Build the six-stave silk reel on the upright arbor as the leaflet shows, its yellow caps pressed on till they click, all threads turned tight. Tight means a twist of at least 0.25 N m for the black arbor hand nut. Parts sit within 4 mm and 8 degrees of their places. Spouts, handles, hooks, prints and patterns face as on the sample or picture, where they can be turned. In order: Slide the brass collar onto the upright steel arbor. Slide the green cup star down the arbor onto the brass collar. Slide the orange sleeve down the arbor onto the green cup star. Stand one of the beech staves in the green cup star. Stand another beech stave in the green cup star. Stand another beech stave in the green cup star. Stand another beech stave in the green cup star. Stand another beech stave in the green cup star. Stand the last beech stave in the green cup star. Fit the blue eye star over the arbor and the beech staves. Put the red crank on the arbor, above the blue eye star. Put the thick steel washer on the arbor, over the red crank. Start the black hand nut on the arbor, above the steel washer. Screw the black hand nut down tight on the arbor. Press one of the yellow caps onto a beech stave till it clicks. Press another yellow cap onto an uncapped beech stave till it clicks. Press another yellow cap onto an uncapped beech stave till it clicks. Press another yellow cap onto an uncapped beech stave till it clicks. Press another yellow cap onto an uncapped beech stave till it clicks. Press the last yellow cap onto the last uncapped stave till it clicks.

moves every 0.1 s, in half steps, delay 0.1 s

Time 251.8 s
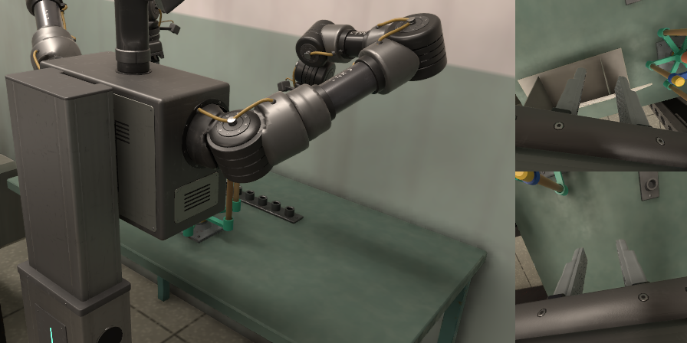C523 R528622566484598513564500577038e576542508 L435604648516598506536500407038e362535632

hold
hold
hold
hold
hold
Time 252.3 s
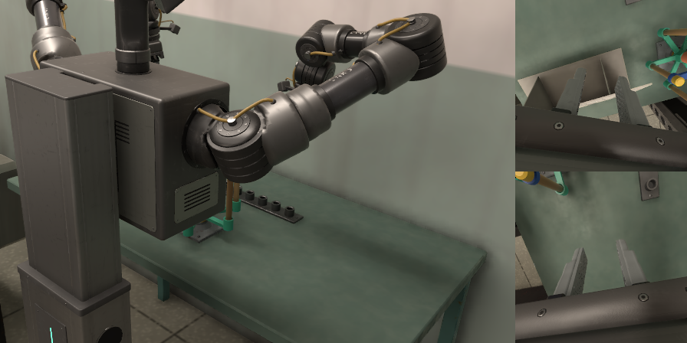C523 R528622566484598513564500577038e576542508 L435604648516598506536500407038e362535632

done
